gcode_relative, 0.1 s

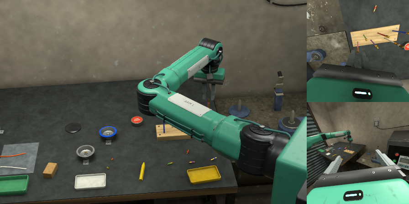R 467 -105 393, 29 96 -7, 96 -28 4, 110. L 535 636 162, 0 0 -100, -31 95 0, 20. Camera -932 -113 1280, 68 47 -57, 54 -84 -4

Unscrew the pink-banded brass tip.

T2 G91 G1 X0.8 Y0.0 Z-5.5 A0.0 B0.1 C-1.3 S20.1
